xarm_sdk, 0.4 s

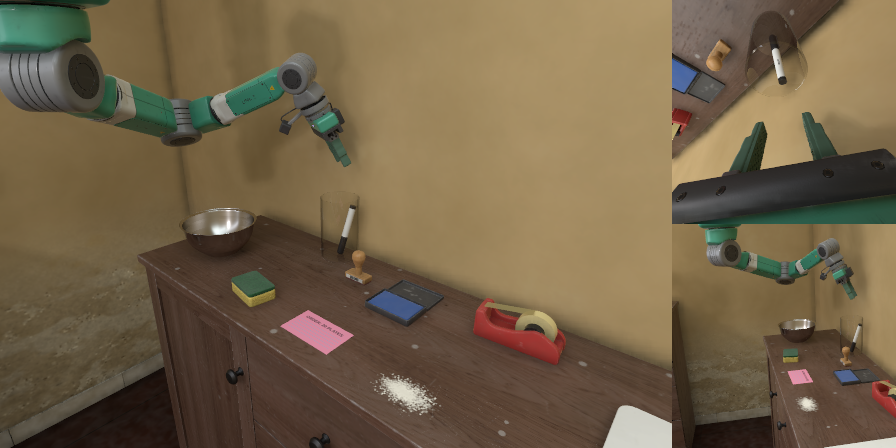R 180 529 264, 23 40 -89, -87 50 0, 46. Base. Camera 865 -225 497, -63 68 -37, 73 68 0
arm.set_servo_cartesian([179.8, 529.2, 263.9, 179.9, 27.7, -119.9])
arm.set_gripper_position(353)
base.move(0.0, 0.0, 0.0)

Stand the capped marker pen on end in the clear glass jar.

arm.set_servo_cartesian([180.1, 529.4, 270.0, 179.9, 27.6, -120.0])
